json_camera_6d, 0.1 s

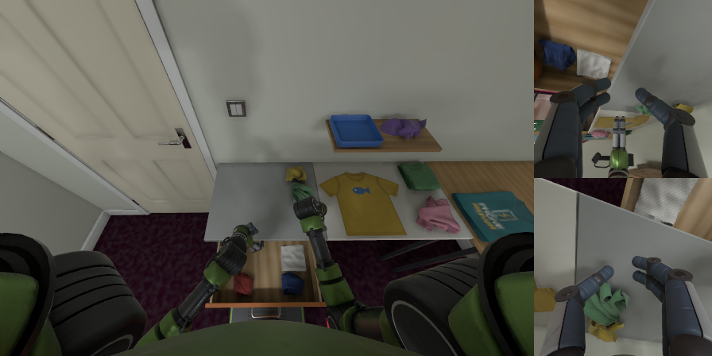R 204 200 852, -2 51 86, -92 33 -21, 25, tips 0 -22 146, 12 21 146, -12 21 147. L -41 258 774, 41 32 86, -31 -84 45, 34, tips 0 26 146, 12 -25 147, -12 -25 147. Base. Head 0 55. Camera 1693, 0 -57 -82
{"right": {"position": [0.204, 0.200, 0.852], "rotation": [0.394, 0.795, -0.462, -0.919, 0.330, -0.215], "gripper": 0.025, "thumb": [0.000, -0.022, 0.146], "index": [0.012, 0.021, 0.146], "middle": [-0.012, 0.021, 0.147]}, "left": {"position": [-0.041, 0.258, 0.774], "rotation": [-0.861, 0.446, 0.245, -0.305, -0.838, 0.453], "gripper": 0.034, "thumb": [0.000, 0.026, 0.146], "index": [0.012, -0.025, 0.147], "middle": [-0.012, -0.025, 0.147]}, "base": [0.000, 0.000, 0.000], "head": [-0.001, 0.959]}

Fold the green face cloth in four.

{"right": {"position": [0.213, 0.182, 0.872], "rotation": [0.222, 0.832, -0.509, -0.975, 0.186, -0.120], "gripper": 0.025, "thumb": [0.000, -0.022, 0.145], "index": [0.012, 0.021, 0.146], "middle": [-0.012, 0.021, 0.146]}, "left": {"position": [-0.060, 0.243, 0.778], "rotation": [-0.804, 0.523, 0.283, -0.350, -0.801, 0.486], "gripper": 0.034, "thumb": [0.000, 0.026, 0.145], "index": [0.012, -0.025, 0.147], "middle": [-0.012, -0.025, 0.147]}, "base": [0.000, 0.000, 0.000], "head": [-0.002, 0.959]}
